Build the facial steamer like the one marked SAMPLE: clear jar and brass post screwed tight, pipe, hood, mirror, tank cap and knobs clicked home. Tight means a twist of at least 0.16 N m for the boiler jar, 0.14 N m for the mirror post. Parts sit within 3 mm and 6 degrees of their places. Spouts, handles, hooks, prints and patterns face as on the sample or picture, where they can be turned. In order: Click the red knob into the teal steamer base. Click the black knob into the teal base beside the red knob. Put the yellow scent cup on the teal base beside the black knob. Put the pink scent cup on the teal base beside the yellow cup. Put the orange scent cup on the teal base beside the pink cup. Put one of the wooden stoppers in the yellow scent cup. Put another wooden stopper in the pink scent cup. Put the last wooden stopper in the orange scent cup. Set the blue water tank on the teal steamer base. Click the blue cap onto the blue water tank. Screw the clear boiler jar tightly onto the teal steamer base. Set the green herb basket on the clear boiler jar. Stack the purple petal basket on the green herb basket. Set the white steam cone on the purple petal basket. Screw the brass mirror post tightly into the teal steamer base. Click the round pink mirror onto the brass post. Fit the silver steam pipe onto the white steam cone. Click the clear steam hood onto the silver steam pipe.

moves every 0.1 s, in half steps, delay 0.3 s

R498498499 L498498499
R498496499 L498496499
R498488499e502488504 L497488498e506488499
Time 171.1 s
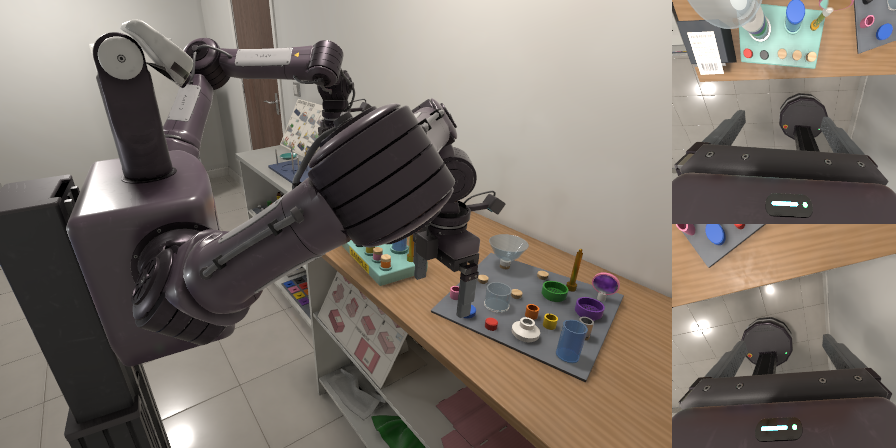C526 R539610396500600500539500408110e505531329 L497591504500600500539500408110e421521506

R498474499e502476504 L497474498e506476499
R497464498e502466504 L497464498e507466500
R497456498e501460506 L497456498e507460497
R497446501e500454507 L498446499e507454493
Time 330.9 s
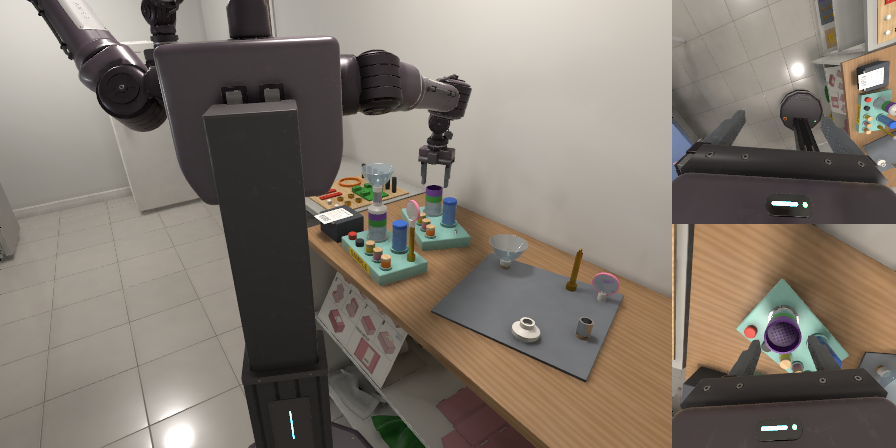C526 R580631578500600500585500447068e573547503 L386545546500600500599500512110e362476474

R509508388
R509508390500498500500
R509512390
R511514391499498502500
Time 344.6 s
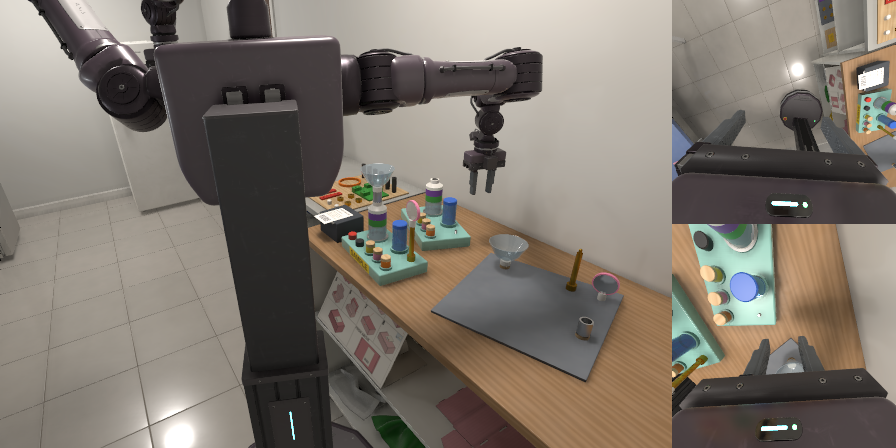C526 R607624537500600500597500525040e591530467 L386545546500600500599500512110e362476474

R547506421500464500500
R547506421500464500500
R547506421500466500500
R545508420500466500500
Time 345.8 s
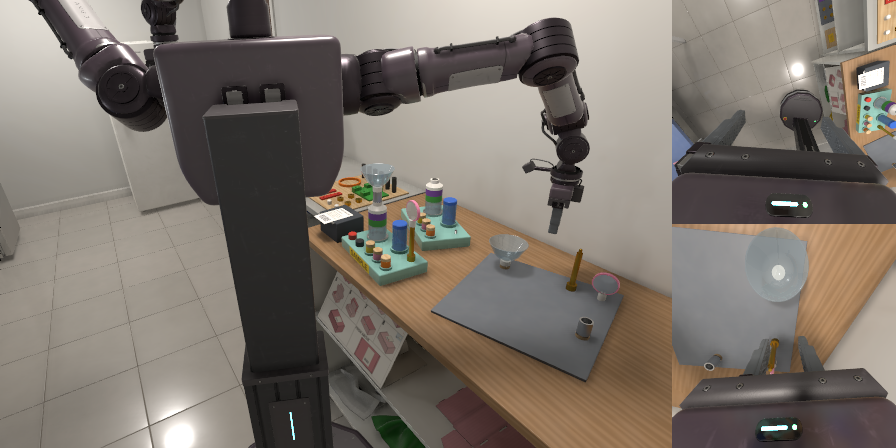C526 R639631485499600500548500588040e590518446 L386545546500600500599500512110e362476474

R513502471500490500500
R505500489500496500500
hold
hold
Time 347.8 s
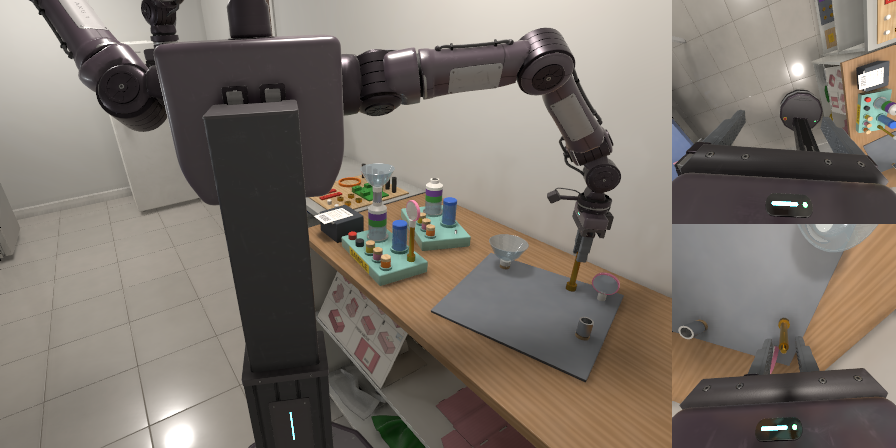C526 R647645473499600500530500595028e592524452 L386545546500600500599500512110e362476474

R497510498
hold
hold
R499498497
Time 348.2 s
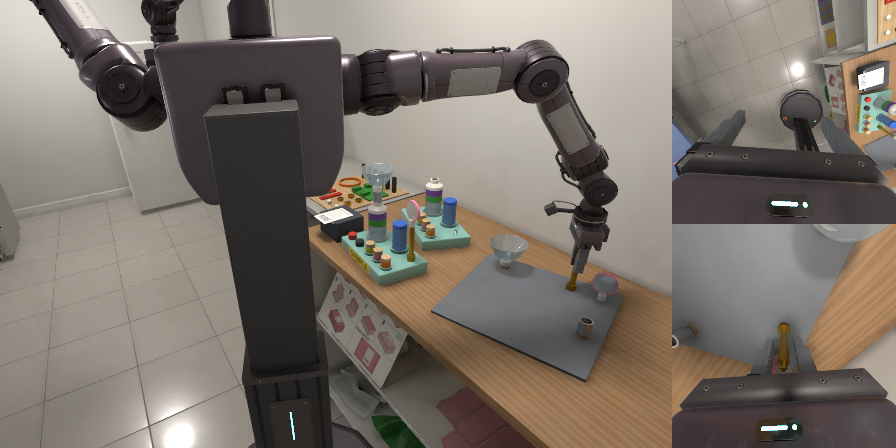C526 R647651473500600500530500595028e592528456 L386545546500600500599500512110e362476474

R499498497
R499498497500500500472
hold
hold
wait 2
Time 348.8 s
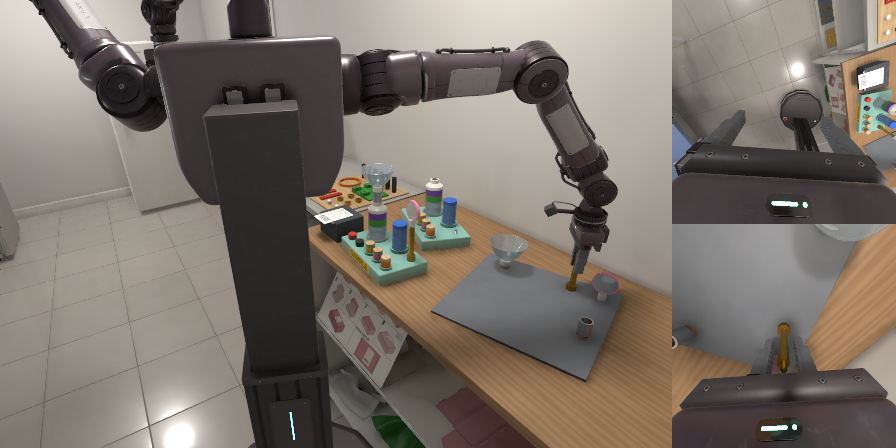C526 R647651473500600500530500595028e592528456 L386545546500600500599500512110e362476474

hold
R497494498
R497472498
R496448500500498500500
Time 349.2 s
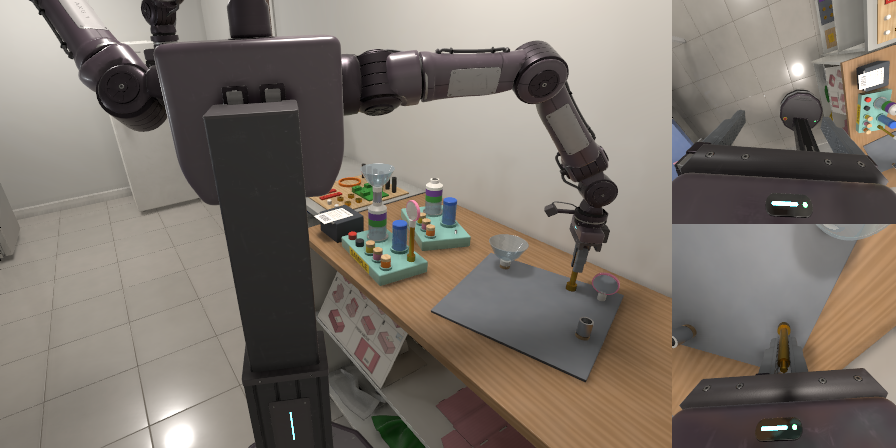C526 R647651473500600500530500595013e592528456 L386545546500600500599500512110e362476474

R481436516500490500500
R465434537500478500500
R452438555500470500500
R444442564502466501500
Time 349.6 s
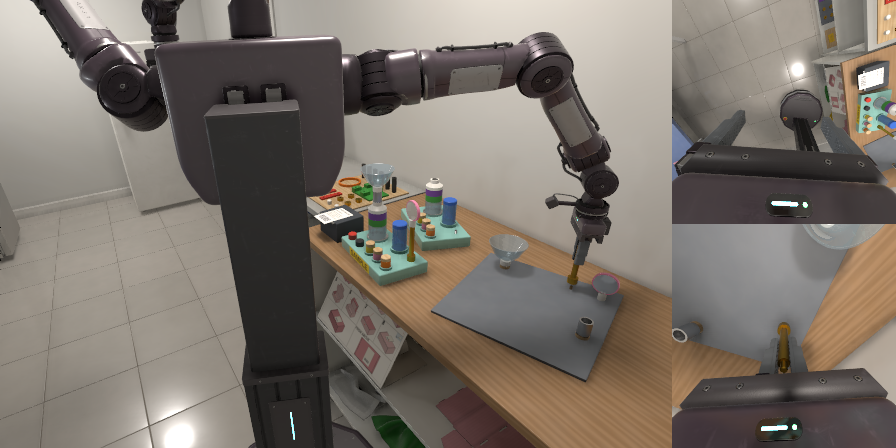C526 R646642474500600500527500596013e591522451 L386545546500600500599500512110e362476474

R442450567502464501500
R441460565500462500500
R441478565500462500500e501500510
R441492565502464501500e504510517
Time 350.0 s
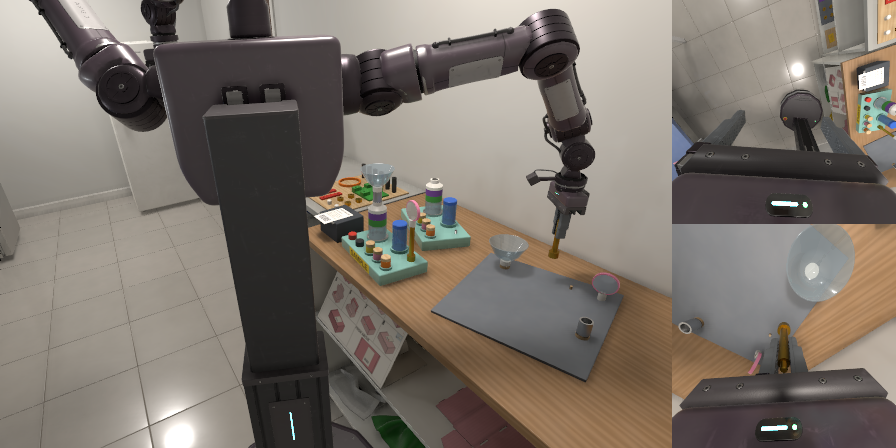C526 R634630488500600500502500600013e590514447 L386545546500600500599500512110e362476474

R440498566502464501500e506514525
R443498566500464500500e506518528
R440498566500464500500
R440498566500462500500
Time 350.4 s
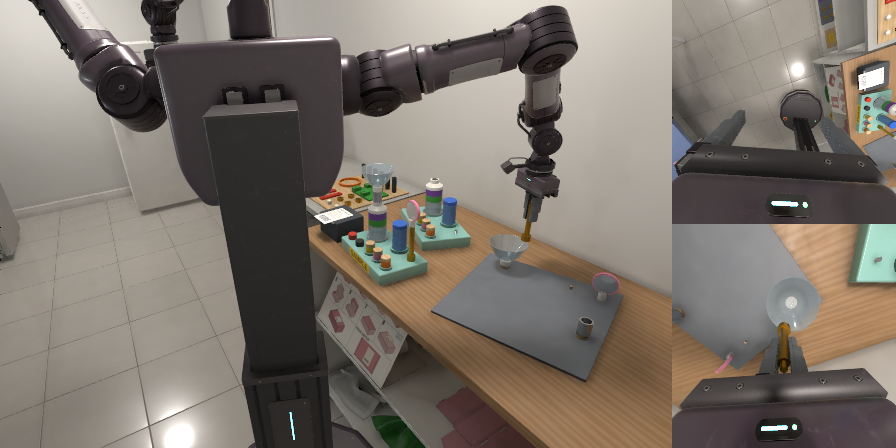C526 R622627503500600500474500596013e590515450 L386545546500600500599500512110e362476474

R441498565500462500500
R441502565502464501500
R441512565502464501500
R441522565500464500500
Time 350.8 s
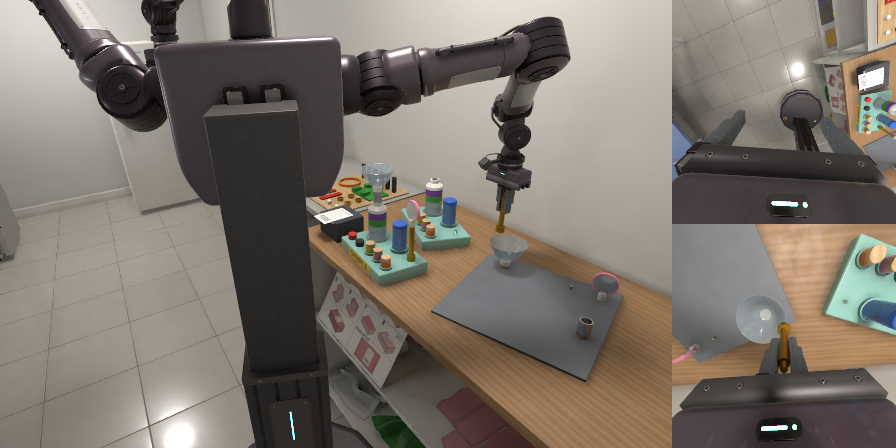C526 R609628518500600500447500585013e591519457 L386545546500600500599500512110e362476474

R442526563500464500500
R446526561500466500500
R456520548503472499500
R467512534503480499500
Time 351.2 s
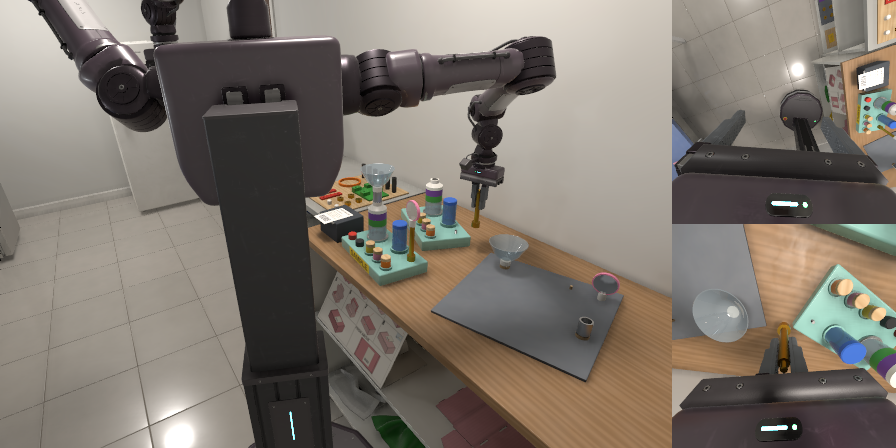C526 R597632533500600500426500567013e591528467 L386545546500600500599500512110e362476474

R479506518500488500500
R489502507
R494498501500498500500
hold
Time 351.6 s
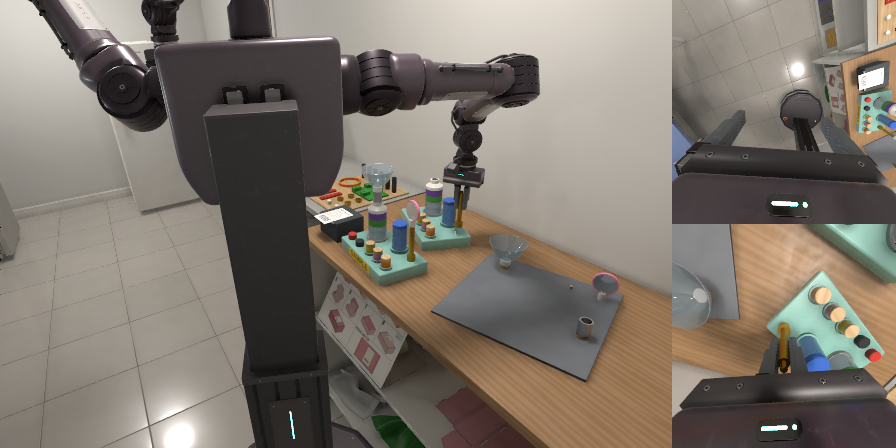C526 R589636541500600500416500554013e590535474 L386545546500600500599500512110e362476474

hold
R500504500
R502510501
R501512498
R499512497
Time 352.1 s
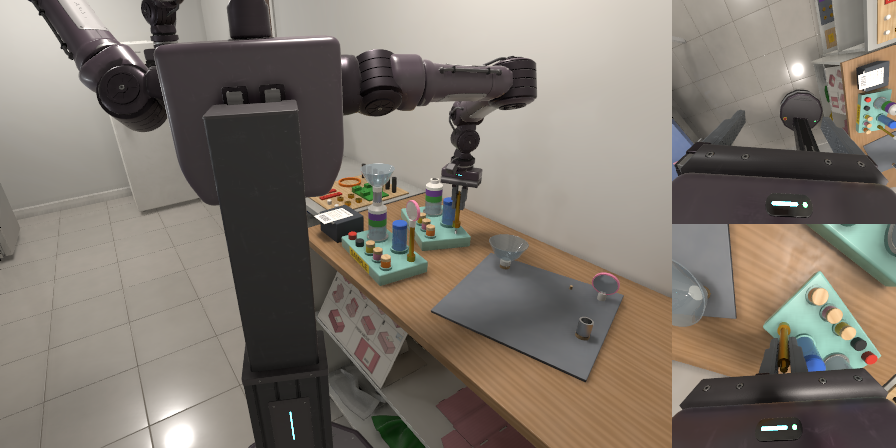C526 R589637542500600500415500553013e589536475 L386545546500600500599500512110e362476474

R497510498
R497508498
R498508496
R499508497
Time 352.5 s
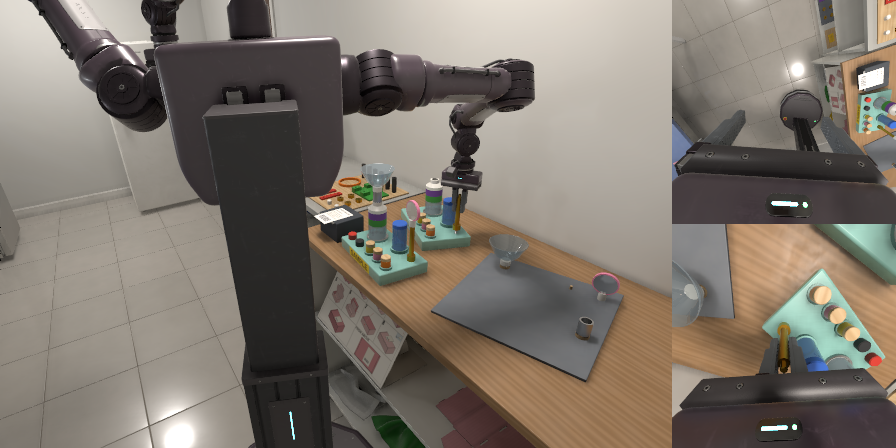C526 R589640542500600500416500553013e589537476 L386545546500600500599500512110e362476474

hold
hold
hold
R499500497500542500500
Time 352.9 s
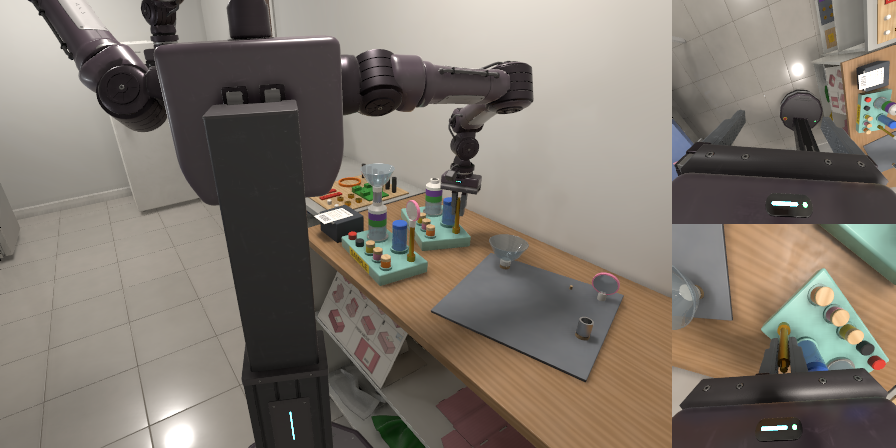C526 R589642542500600500416500553013e589538477 L386545546500600500599500512110e362476474

R499500497500584500500
R499500497501600498500
R499500497500600500500
R499500497500600500500
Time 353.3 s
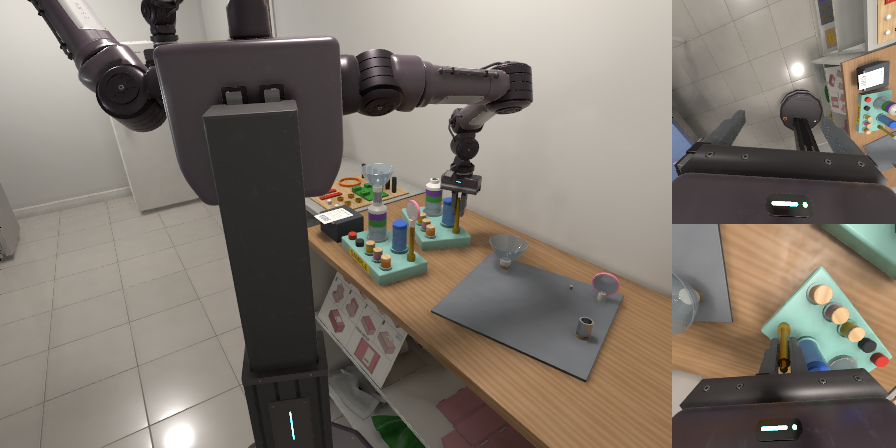C526 R589642542500600500429500570013e589538477 L386545546500600500599500512110e362476474

R499500497500600500500
R499500497500602500500
R498500496500600500500
R498500496500600500500
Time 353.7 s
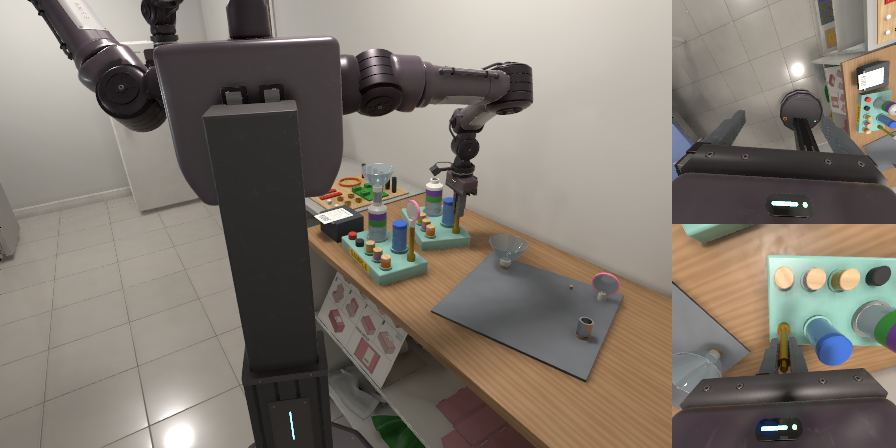C526 R589642542500600500497500600013e589538476 L386545546500600500599500512110e362476474

R498500496500600500500
R498500496500600500500
R498500496500600500500
R498500496500600500500e499500509
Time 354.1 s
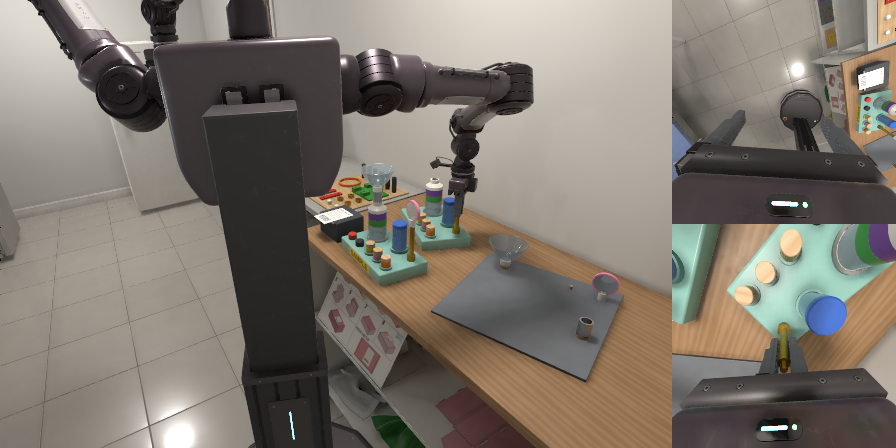C526 R589642542500600500567500574013e589538476 L386545546500600500599500512110e362476474

R498500496500602500500
R498500496500602500500
R498500496500600500500
R497500498500600500500
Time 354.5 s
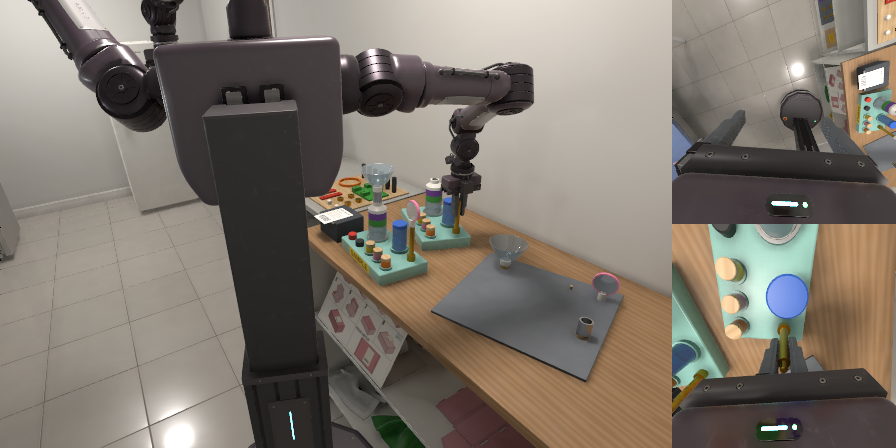C526 R589642542500600500600500508013e589538476 L386545546500600500599500512110e362476474

R497500498500600500500
R497500498500600500500
R498500499500594500500
R498500499500558500500
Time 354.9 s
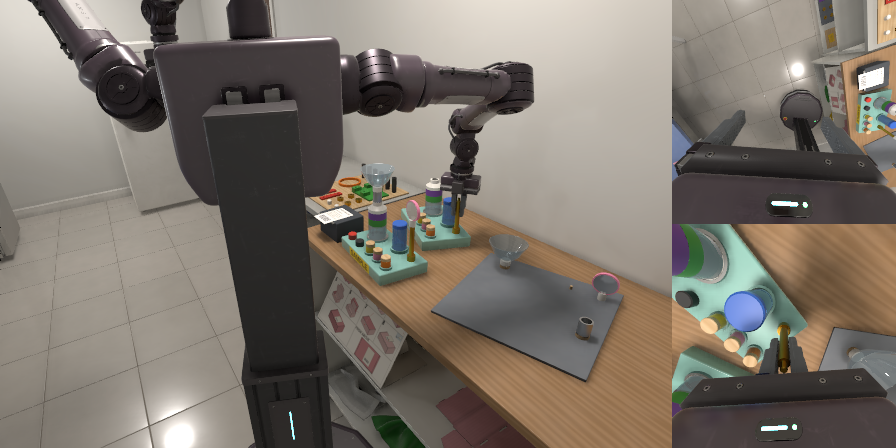C526 R589642542500600500577500437013e589538476 L386545546500600500599500512110e362476474

R499500497500520500500
hold
hold
R498500496500500500511
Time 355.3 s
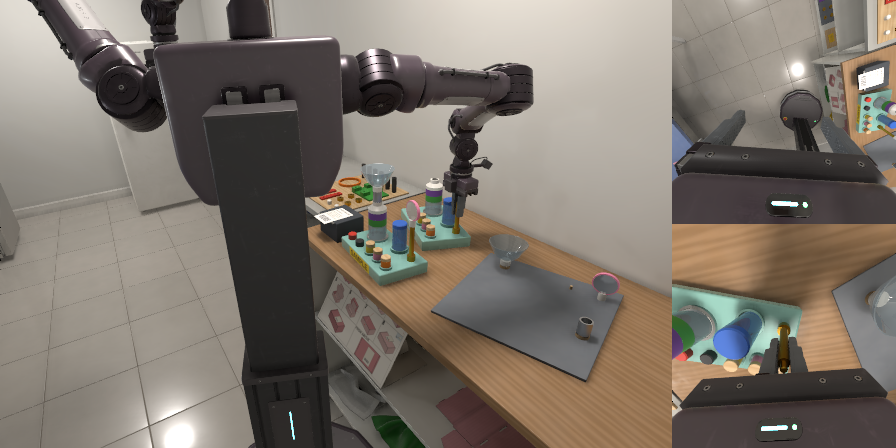C526 R589642542500600500534500406013e589539476 L386545546500600500599500512110e362476474

hold
hold
hold
hold
hold
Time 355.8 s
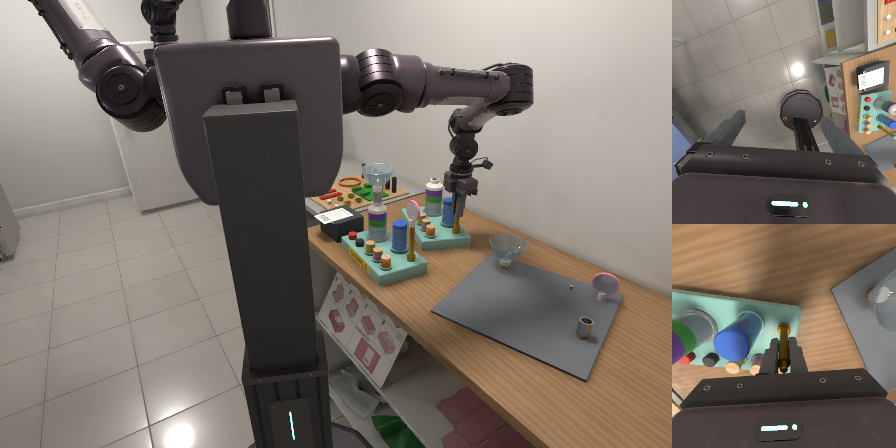C526 R589643542500600500533500406020e589539476 L386545546500600500599500512110e362476474

R499496497500474500500
R499498497500432500500
R499498497500404500500
R499498497500394500500
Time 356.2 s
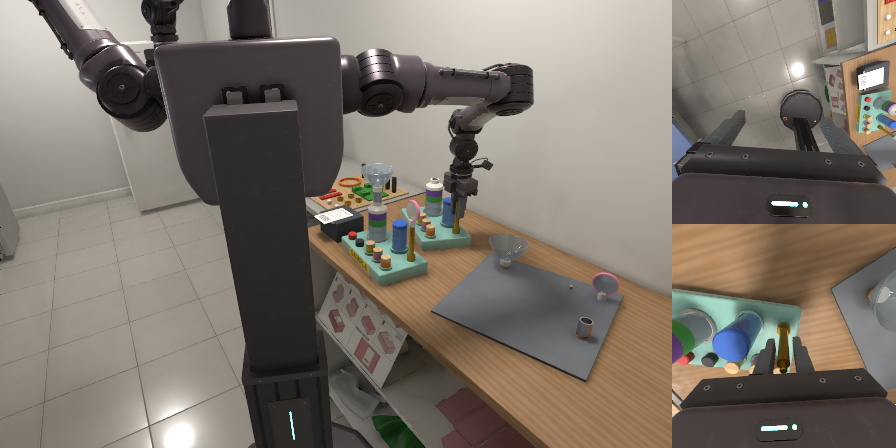C526 R589643542500600500540500408024e589539476 L386545546500600500599500512110e362476474

R499498497500392500500
R499498497500392500500
R499498497500392500500
R499498497500392500500
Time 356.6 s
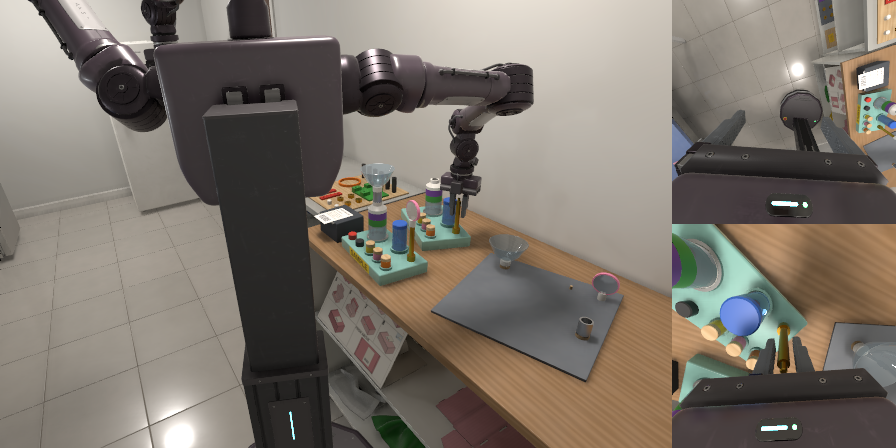C526 R589643542500600500593500462024e589539476 L386545546500600500599500512110e362476474

R499498497500392500500
R499496497500392500500
R498496499500392500500
R498498499500392500500
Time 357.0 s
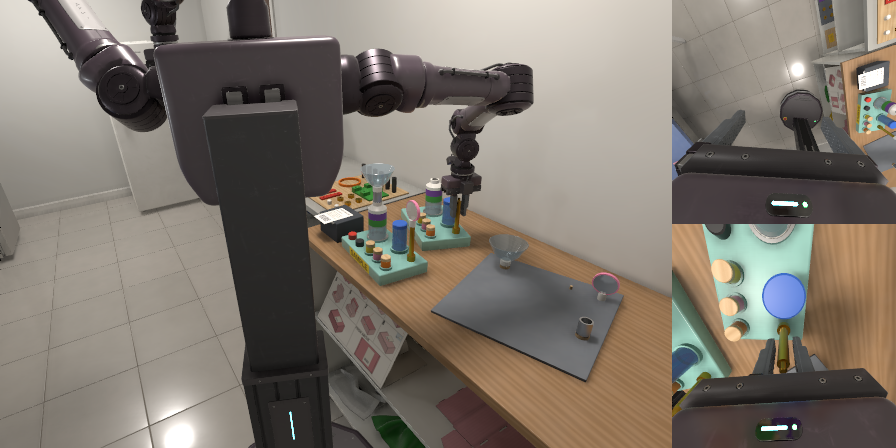C526 R589643542500600500591500542024e589538476 L386545546500600500599500512110e362476474

R498500499502392501500
R498498499502392501500
R499496497501392498500
R498498499501392498500
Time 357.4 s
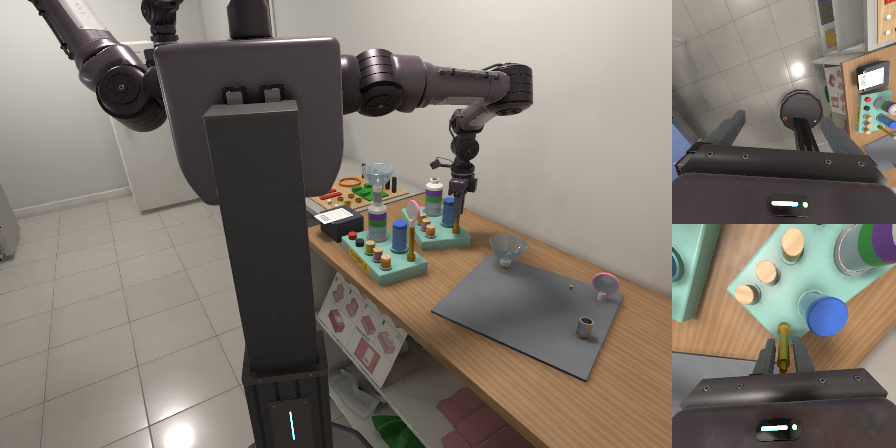C526 R589643542499600500531500595024e589539476 L386545546500600500599500512110e362476474

R498498499500392500500
R498498499500392500500
R498498499500392500500
R497498498500392500500e499496506
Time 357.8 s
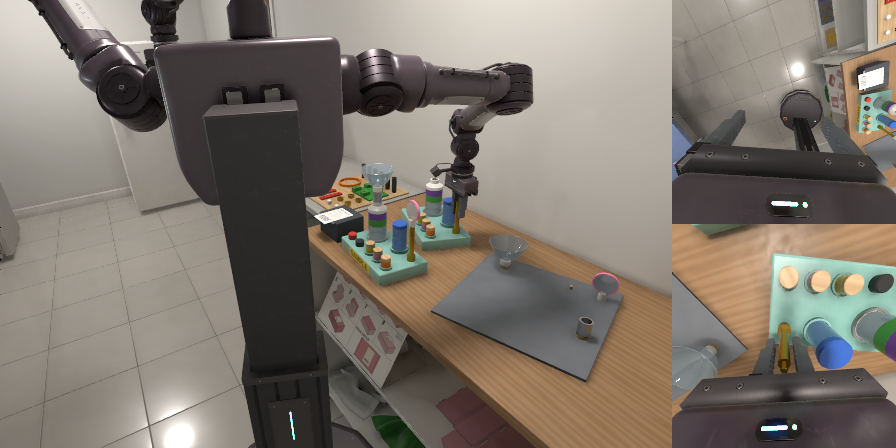C526 R589643542500600500452500588024e589538477 L386545546500600500599500512110e362476474

R497498498500392500500
R496496500502394501500
R496498495500394500500
R498498496500392500500
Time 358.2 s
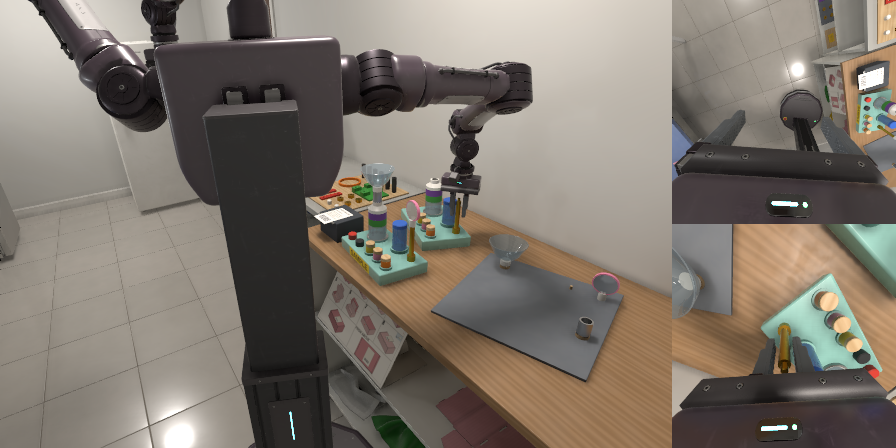C526 R589643543500600500403500525024e589538477 L386545546500600500599500512110e362476474

R498498496500392500500
R497498498500392500500
R497498498502392501500
R498498496502392501500
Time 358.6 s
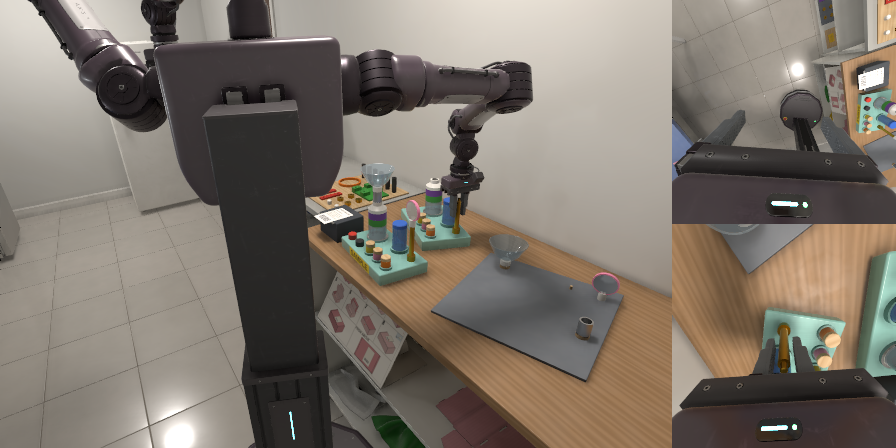C526 R589643542500600500415500447024e589538477 L386545546500600500599500512110e362476474

R499496494500416500500
R499496497500460500500
hold
hold
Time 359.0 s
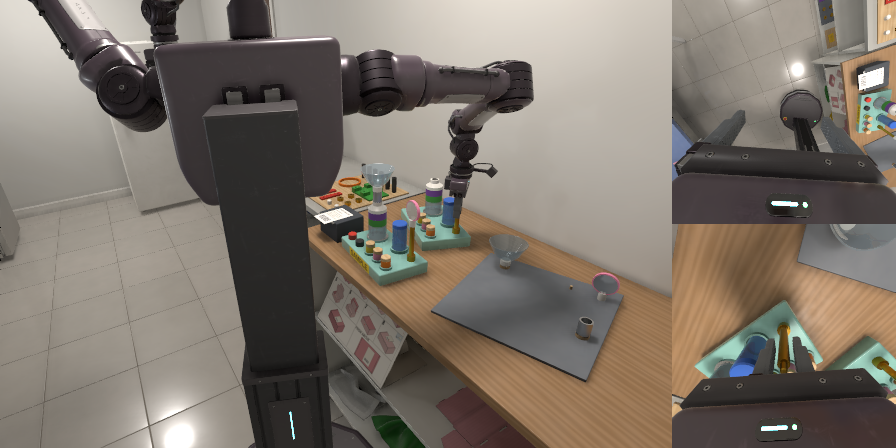C526 R589643542500600500474500403024e589537477 L386545546500600500599500512110e362476474

hold
R498498496500500500476
hold
hold
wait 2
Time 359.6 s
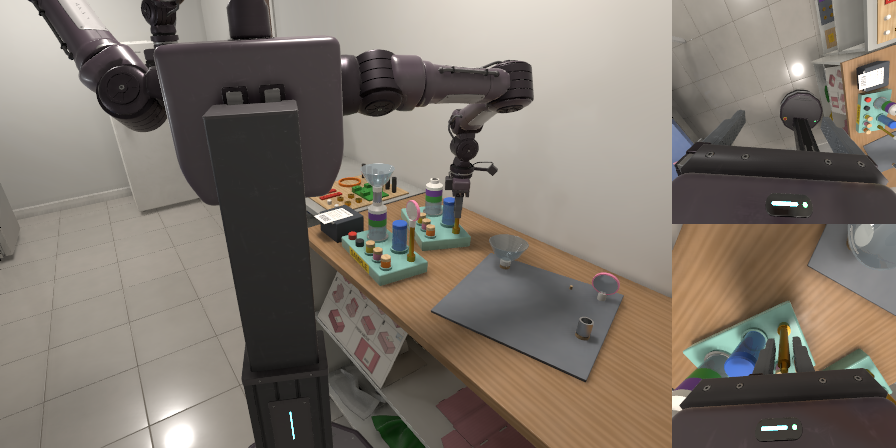C526 R589643542499600500478500402024e589537477 L386545546500600500599500512110e362476474

hold
R498498499501524498500
R498498499500568500500
R498498499500598500500
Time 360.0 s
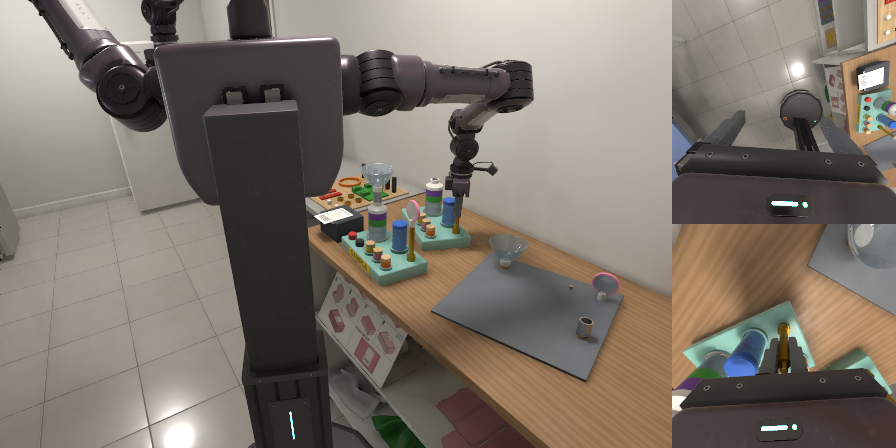C526 R589643542499600500478500402013e589537477 L386545546500600500599500512110e362476474

R498498499500606500500
R499498497500608500500
R499498497498608499500
R499498497498608499500
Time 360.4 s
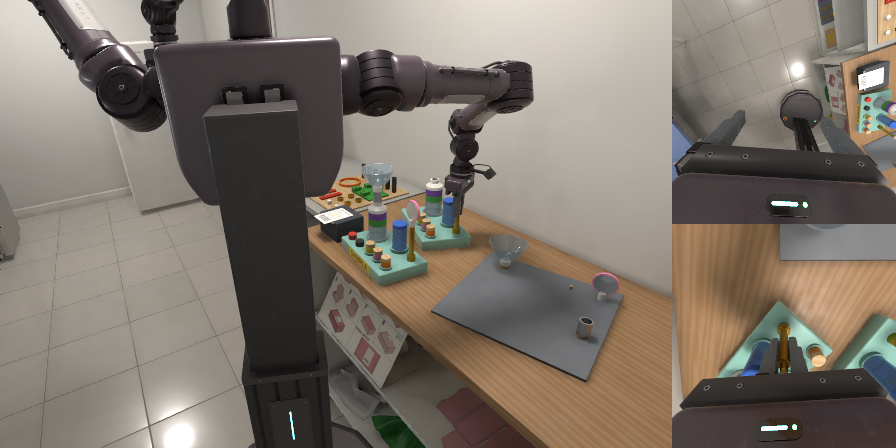C526 R589643542500600500424500435013e589538477 L386545546500600500599500512110e362476474

R499498497500608500500
R499498497500606500500
R499498497498606499500
R499498497500608500500
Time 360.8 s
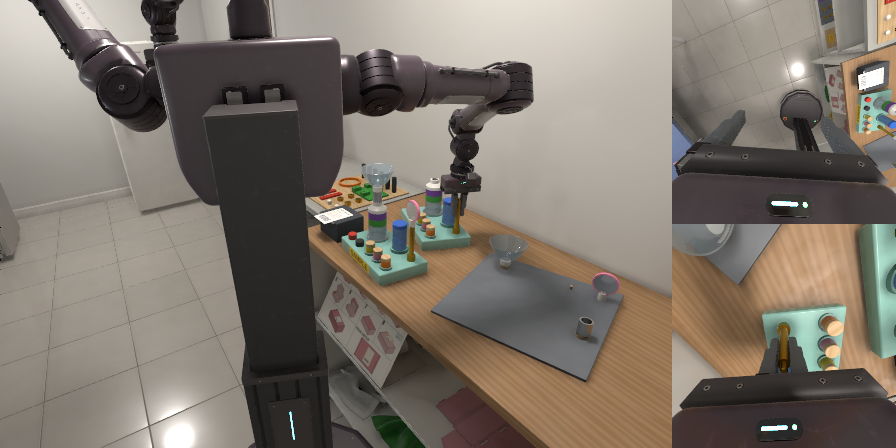C526 R589643542500600501401500511013e589538476 L386545546500600500599500512110e362476474

R499498497500608500500e499500506
R499498497499608502500
R499498497499608502500
R499498497500608500500
